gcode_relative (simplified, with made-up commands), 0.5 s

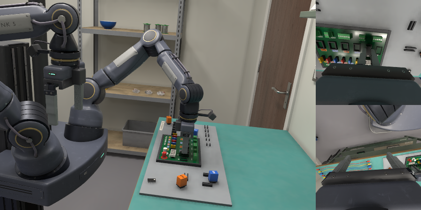R 219 -261 282, 0 0 -100, 0 100 0, 110. L 488 125 45, 0 0 -100, 10 -99 0, 13. Base. Camera 570 -862 526, -19 93 -30, 97 22 7

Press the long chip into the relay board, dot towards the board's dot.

T1 G91 G1 X-1.1 Y-0.1 Z0.2
T2 G91 G1 X-1.7 Y-0.5 Z-23.2 A0.0 B0.0 C0.0 S0.0
